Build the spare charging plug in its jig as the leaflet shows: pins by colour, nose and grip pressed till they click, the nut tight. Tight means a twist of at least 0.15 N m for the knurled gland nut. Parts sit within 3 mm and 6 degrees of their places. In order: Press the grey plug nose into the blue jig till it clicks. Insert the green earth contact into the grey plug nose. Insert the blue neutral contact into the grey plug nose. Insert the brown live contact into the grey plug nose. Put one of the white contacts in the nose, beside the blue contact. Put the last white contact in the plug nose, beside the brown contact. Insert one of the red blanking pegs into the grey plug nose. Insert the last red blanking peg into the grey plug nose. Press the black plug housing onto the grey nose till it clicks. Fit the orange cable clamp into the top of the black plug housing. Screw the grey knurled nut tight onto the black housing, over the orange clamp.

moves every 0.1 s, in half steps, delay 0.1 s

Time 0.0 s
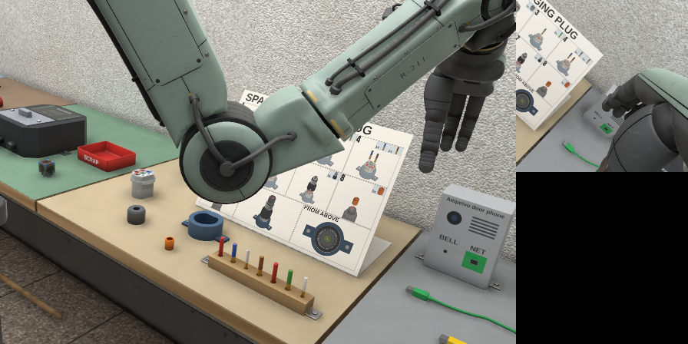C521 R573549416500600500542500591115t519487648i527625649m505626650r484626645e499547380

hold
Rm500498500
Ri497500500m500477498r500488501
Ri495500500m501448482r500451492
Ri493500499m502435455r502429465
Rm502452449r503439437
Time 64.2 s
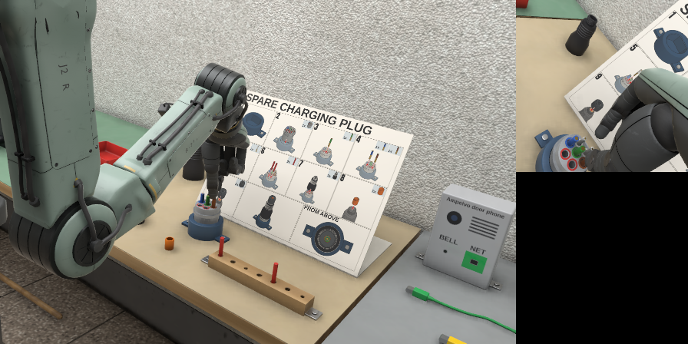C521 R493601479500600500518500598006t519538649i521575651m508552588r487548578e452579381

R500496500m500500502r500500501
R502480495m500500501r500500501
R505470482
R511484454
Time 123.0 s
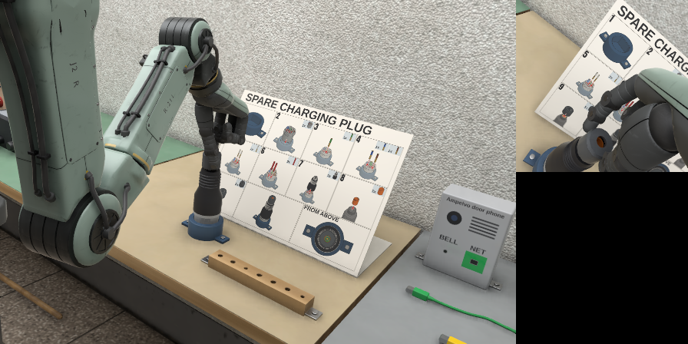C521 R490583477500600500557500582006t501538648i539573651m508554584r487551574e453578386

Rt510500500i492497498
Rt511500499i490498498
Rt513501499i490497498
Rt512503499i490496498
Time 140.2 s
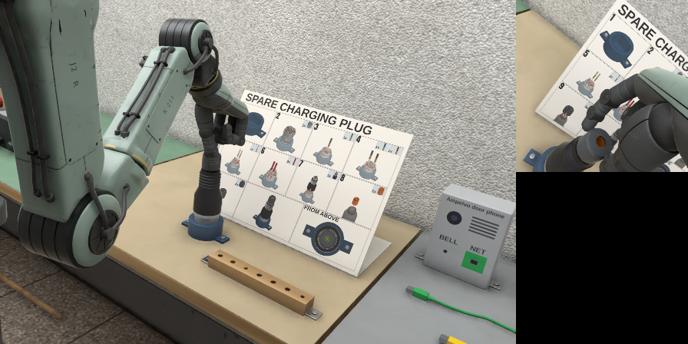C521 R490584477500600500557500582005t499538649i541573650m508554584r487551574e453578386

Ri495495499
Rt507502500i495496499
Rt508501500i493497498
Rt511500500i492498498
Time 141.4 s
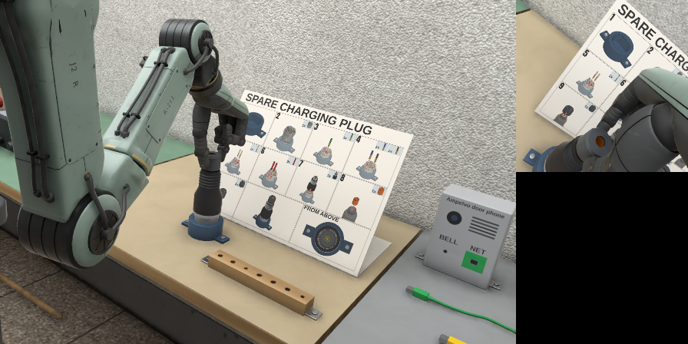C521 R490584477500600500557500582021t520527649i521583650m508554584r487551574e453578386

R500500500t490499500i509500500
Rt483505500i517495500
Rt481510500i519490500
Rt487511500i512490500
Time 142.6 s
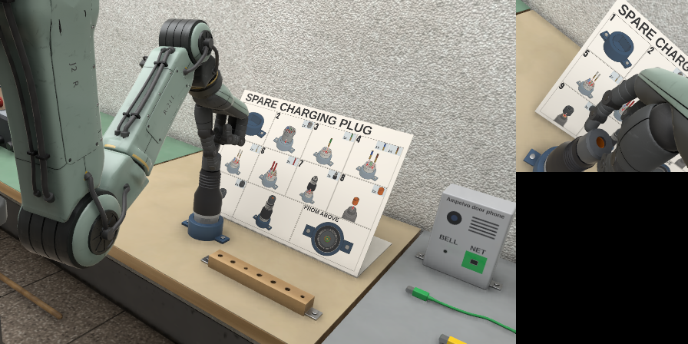C521 R490584477500600500557500582010t504536648i536576651m508554584r487551574e453578386

Rt513501499i490497498
Rt512503499i490496498
Rt511504499i491494498
Rt509505499
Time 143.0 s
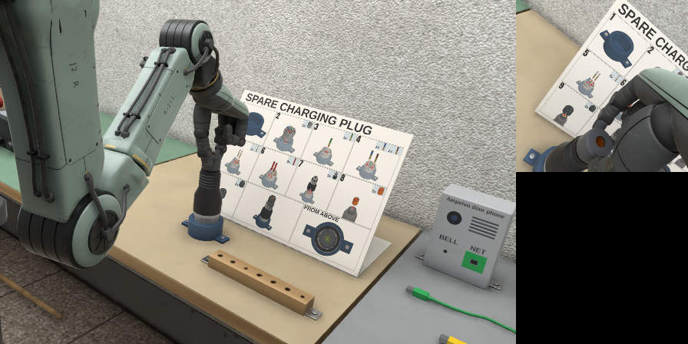C521 R490584477500600500557500582018t515530649i524581650m508554584r487551574e453578385

Rt505499500i497500500
Rt502496500i499503500
Rt500496500i501504500
R498500501t494498500i507502500
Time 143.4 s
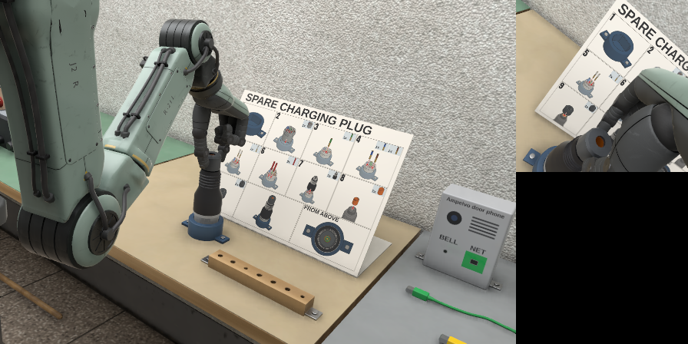C521 R490584477500600500557500582023t519526649i521583650m508554584r487551574e453578386

Rt485503500i514497500
Rt480508500i518492500
Rt483510500i515490500
Rt493510499i507491499
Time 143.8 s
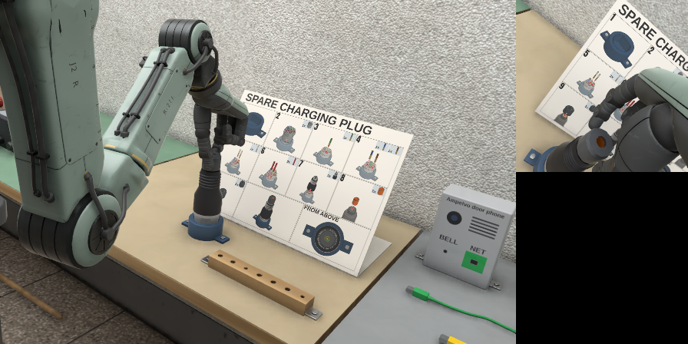C521 R490584477500600500557500582015t500531649i540578651m508554584r487551574e453578386

Rt502509499i499492499
Rt506509499i495492498
Rt507504500i495494499
Ri495495499
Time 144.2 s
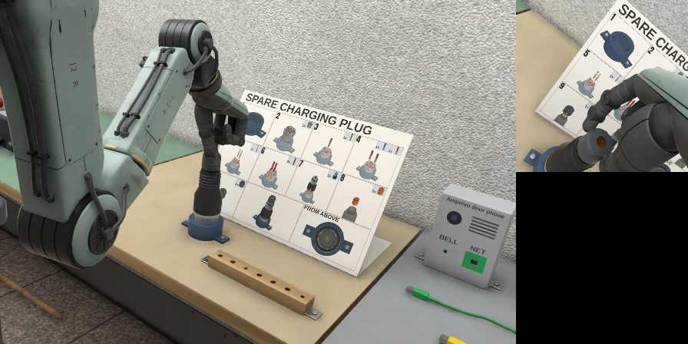C521 R490584477500600500557500582005t500539648i540573650m508554584r487551574e453578386

Rt507502500i494496499
Rt509501500i493497499
Rt511500499i492498498
Rt513501499i491497498
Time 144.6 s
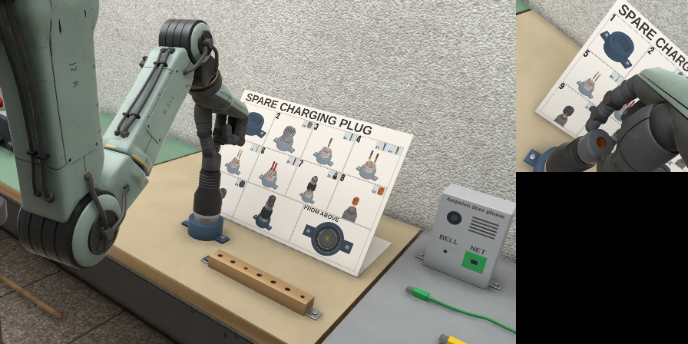C521 R490584478500600500557500582012t505534648i535577651m508554584r487551574e453578386

Rt513502499i490497498
Rt512504499i491495498
Rt511505499i493494498
Rt506500500i496500500
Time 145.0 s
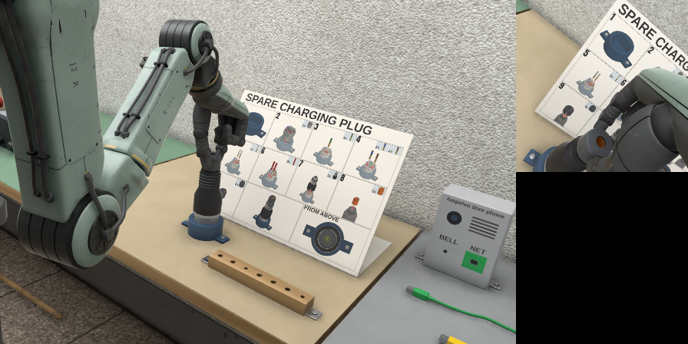C521 R490584477500600500557500582018t517529649i523581650m508554584r487551574e452578385

Rt503497500i498502500
Rt501496500i499504500
Rt497497500i504503500
R500500500t489500500i511499500
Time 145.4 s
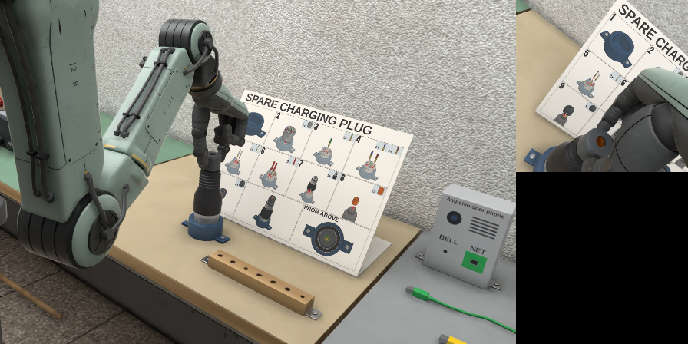C521 R490584477500600500557500582024t519526649i521584650m508554584r487551574e453578385

Rt482506500i518494500
Rt481510500i517490500
Rt488511499i510490499
Rt498510499i502491499
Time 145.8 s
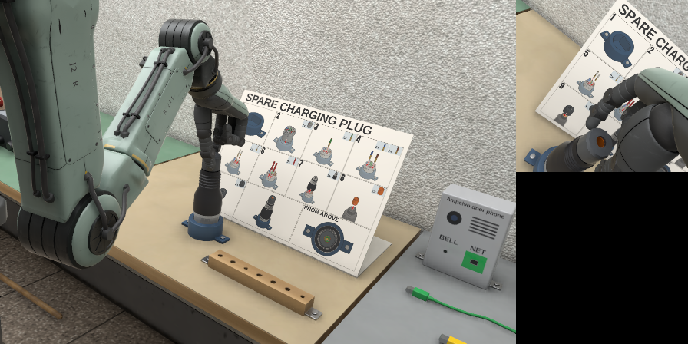C521 R490584477500600500557500582012t498534649i541575651m508554584r487551574e453578385

Rt505509500i496492499
Rt507507500i495493499
Rt506503500i495495499
Rt507502500i495496498
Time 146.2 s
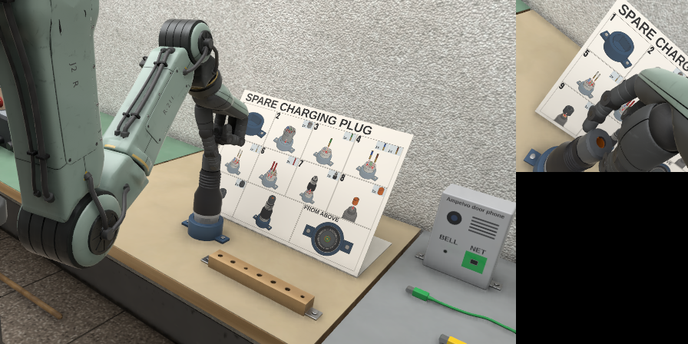C521 R490584477500600500557500582006t501538648i540573651m508554584r487551574e453578386

Rt508501500i493497498
Rt510500500i492498498
Rt512500499i491498498
Rt513501499i490497498
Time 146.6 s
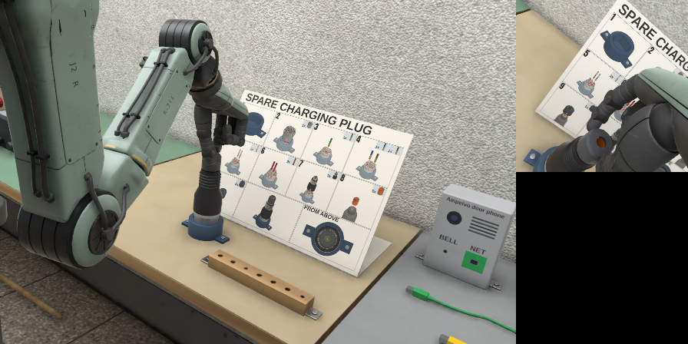C521 R490584477500600500556500583013t506534648i533578650m508554584r487551574e453578385

Rt514502499i491496498
Rt513504499i492495498
Rt512505500i494494499
Rt507497500i496502500
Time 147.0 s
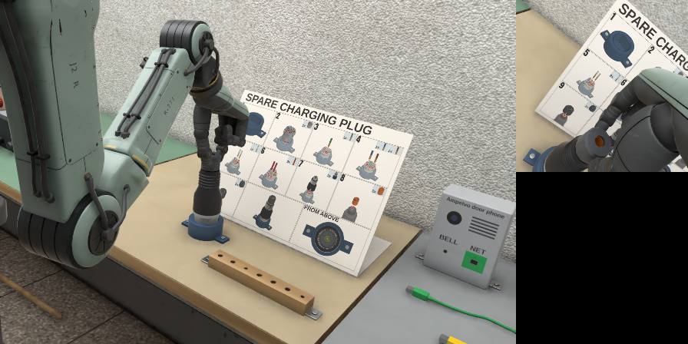C521 R490584477500600500556500583017t515531648i521580650m508554584r487551574e452578385

Rt506495500i498505500
Rt502494500i502505500
Rt493498500i508502500
Rt484504500i516496500
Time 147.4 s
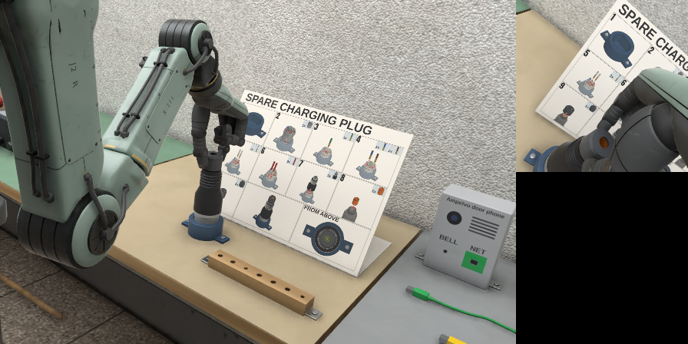C521 R490584477500600500556500583024t518526648i523584650m508554584r487551574e453578385

Rt480509500i518491500
Rt486511500i514490500
Rt494510500i505491500
Rt502509500i498492499
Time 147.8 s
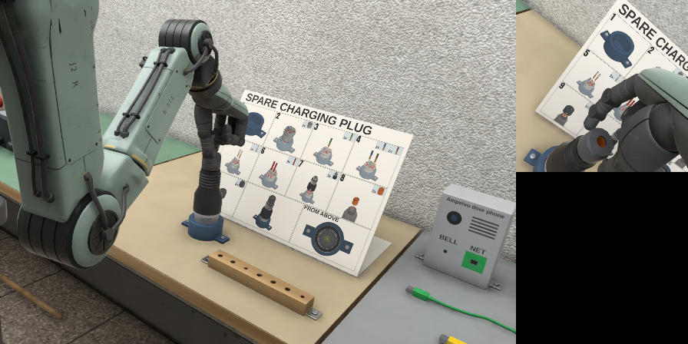C521 R490584477500600500557500582007t498537648i542573650m508554584r487551574e453578385

Rt506508500i495492499
Rt506504500i495494499
Rt507503500i495495499
Rt508501500i494496498
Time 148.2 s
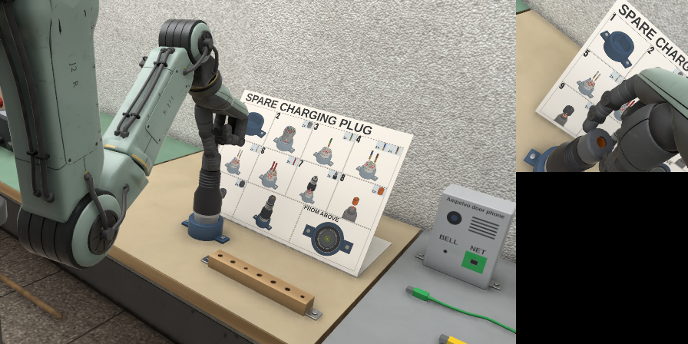C521 R490584477500600500557500582006t500538648i539573651m508554584r487551574e453578385

Rt510501500i493498498
Rt512500500i491498498
Rt514500499i490498498
Rt515501499i490497498
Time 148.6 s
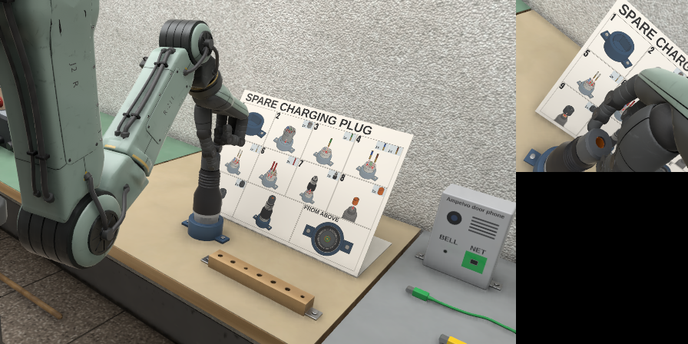C521 R490584477500600500556500583013t505534648i531577651m508554584r487551574e453578385

Rt515503499i491496498
Rt513505500i493495499
Rt510499501i495501500
Rt505496500i498504500
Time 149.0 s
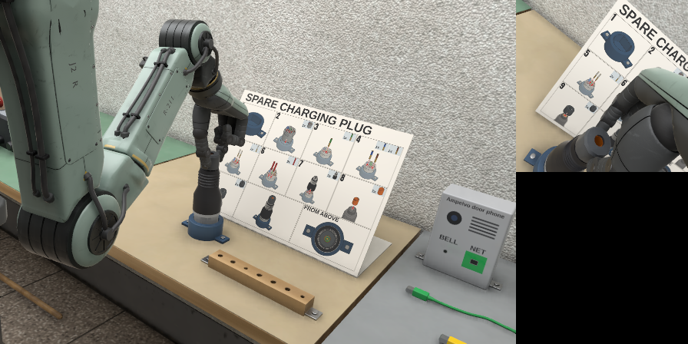C521 R490584477500600500556500583017t516530648i521580650m508554584r487551574e453578385

Rt503495500i500505500
Rt496496500i505503500
Rt488501500i513499500
Rt481507500i518493500
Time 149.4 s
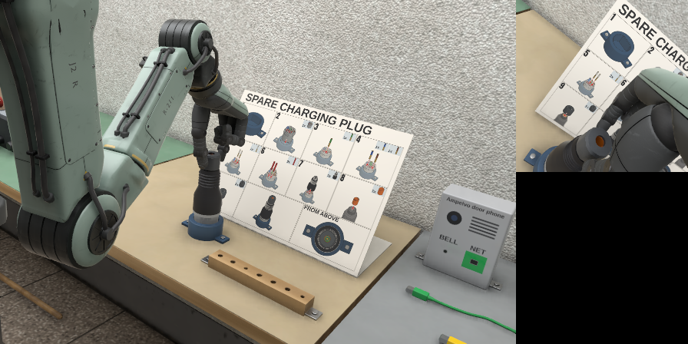C521 R490584477500600500557500582024t514525648i526584650m508554584r487551574e453578385

Rt482511500i516490500
Rt491510500i509490500
Rt500509500i501491499
Rt506509500i496492499
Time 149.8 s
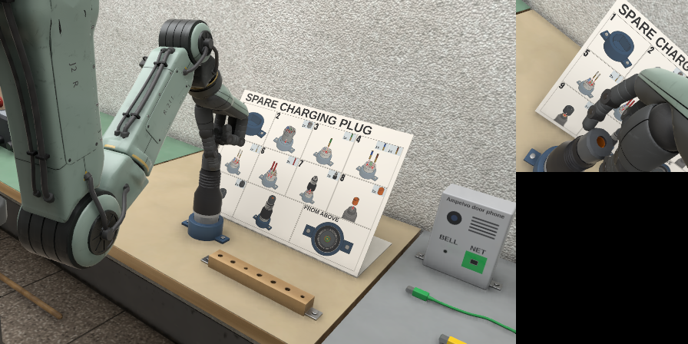C521 R490584477500600500557500582007t499537649i542573650m508554584r487551574e453578385

Rt507505500i495494499
Ri495495499
Rt507502500i494496498
Rt508501500i493497498
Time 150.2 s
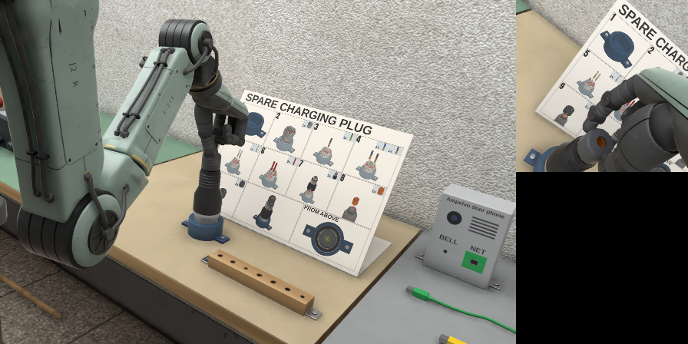C521 R490584477500600500556500583006t501538648i539573651m508554584r487551574e452578385

Rt511500499i492498498
R502500499t513500499i490499498
Rt515501499i490498498
Rt515502500i491497499
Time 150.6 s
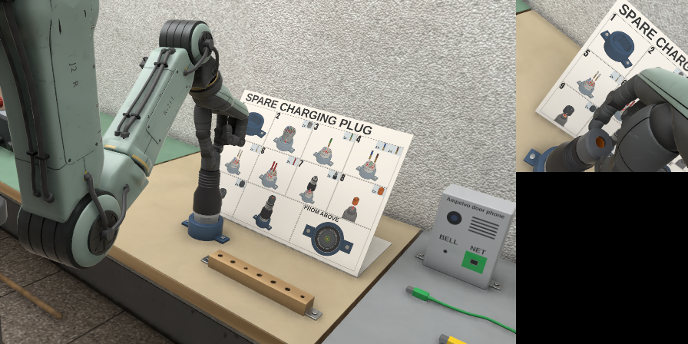C521 R490584477500600500556500583013t508533647i529578650m508554584r487551574e453578385

Rt513503500i492496499
hold
Rt507500500i497499499
Rt506495500i499505500
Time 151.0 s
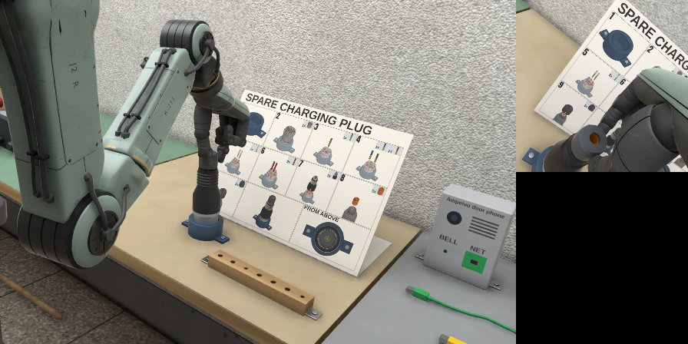C521 R490584477500600500556500583015t516532648i521578650m508554584r487551574e453578385

Rt505492500i500507500
hold
hold
hold
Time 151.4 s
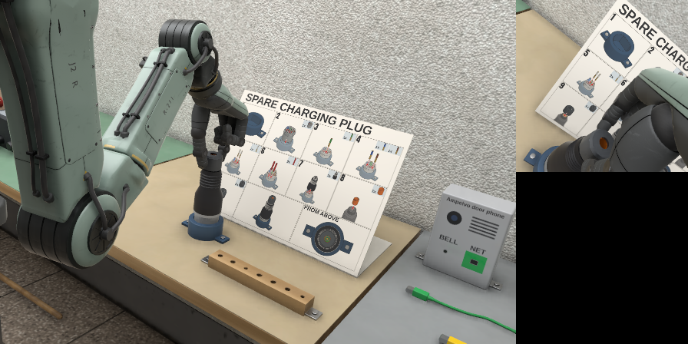C521 R490584477500600500557500583025t520525648i521584650m508554584r487551574e452578385

hold
hold
Rt500501501i499501500m500499504r500499503
Rm500499505r500498505
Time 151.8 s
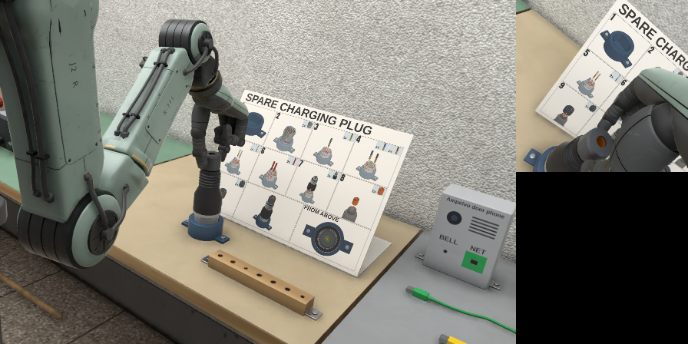C521 R490584477500600500557500582025t520525648i521585650m508553585r487550575e453578385

Ri499501500r500498505
hold
Rt500504500i500496500
Rt499505500
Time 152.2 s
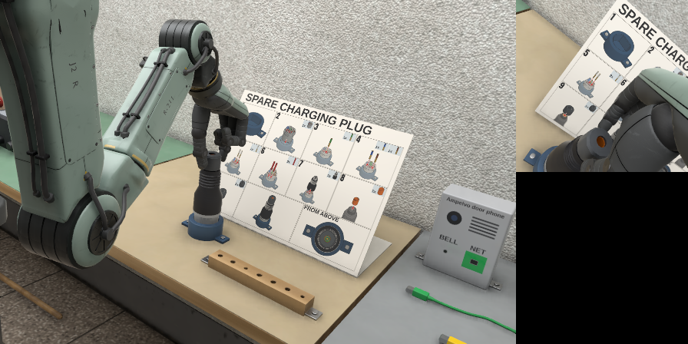C521 R490584477500600500557500582023t520526649i520585650m508553589r487548579e453578385

Rt499505500i500496500
Rt499501500i500496500
Rt500502500i500498500
Rt501506499i501495499m500500498r500500498
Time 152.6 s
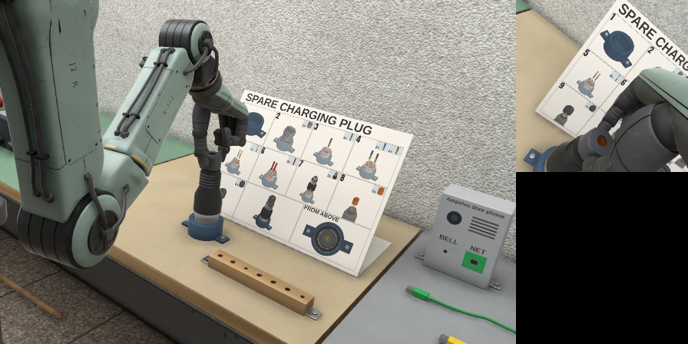C521 R490584477500600500557500582020t519528649i520582650m508553589r487548579e453578385

Rt501507499i501495499m500500496r500500496
Rt501509498i501493498
Rm500500496r500500496
Rm500500496r500500497
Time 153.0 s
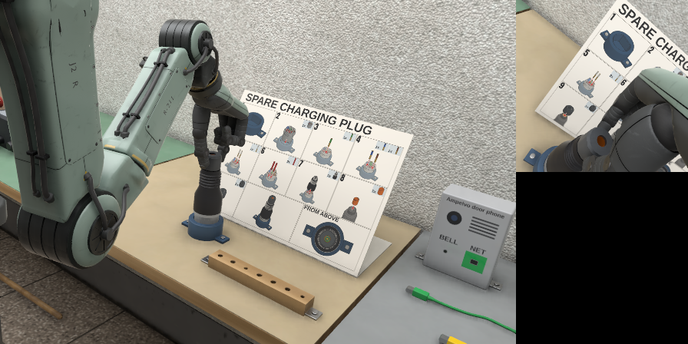C521 R490584477500600500557500582018t519530649i520581650m508553585r487548575e453578385

R500496500t501507499m500500496r500500497
R500492500i501493499m500500496r500501497
R500492500500498500500
R500494500500496500500m500501497r500501498
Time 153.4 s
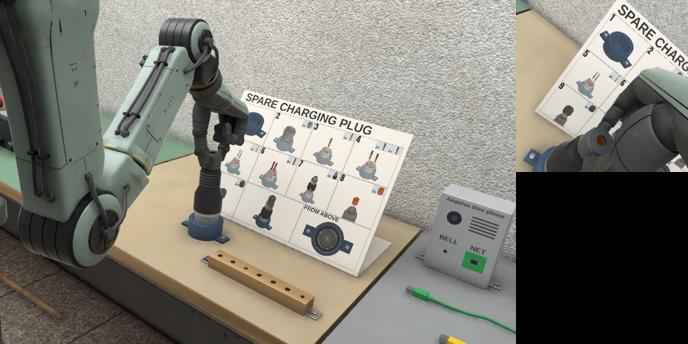C521 R490583477500600500556500583018t520530649i520582650m508553580r487549571e453578386

R500496500500496500500r500501498
hold
hold
R500502500t500504499i500496499
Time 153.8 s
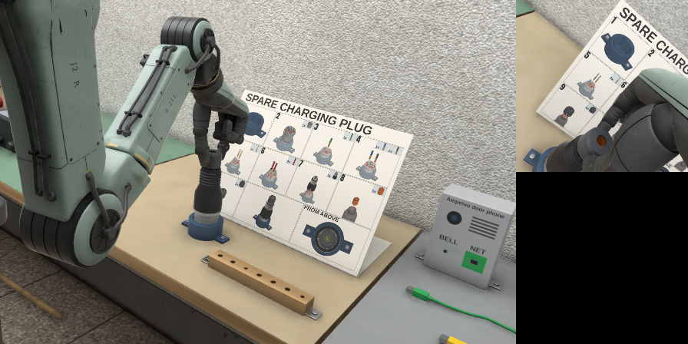C521 R490583477500600500555500584018t520530649i520582650m508554578r487550570e453578386

R499504498t500501500i500499500
R499488498t500499500i500501500r500500501
R503468501
R512464510t500499500i500501500
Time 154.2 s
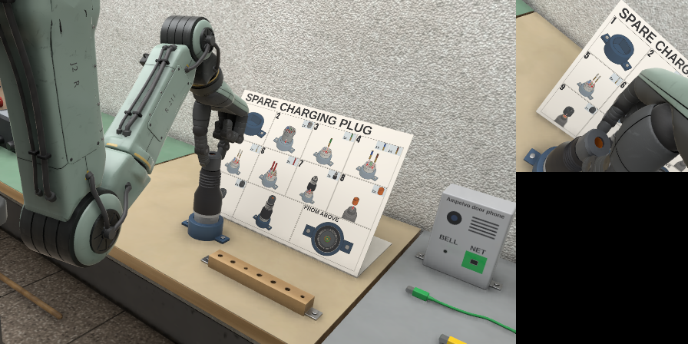C521 R490579478500600500555500584020t520529649i520583650m508554578r487550570e454578388

R519474520t500499500i500502500
R520494522t500496500i499505500m500499505r500499504
R515510517i499504500m500500507r500499506
R508516507m499500507r500499506
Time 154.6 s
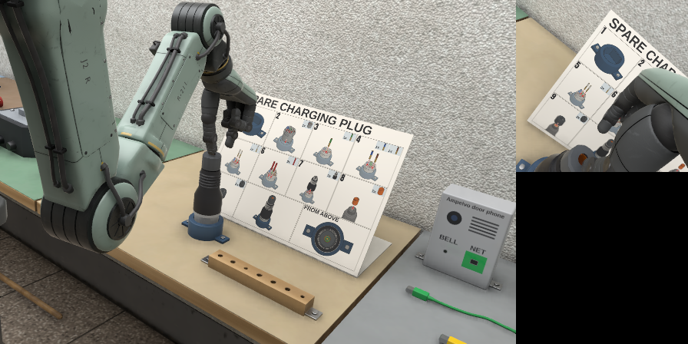C521 R494578481500600500555500584025t519526649i520587650m508553582r487549574e456577394

R503516501m499499506r500499505
R500522500
R500528500m500500502
R501532502m500500501
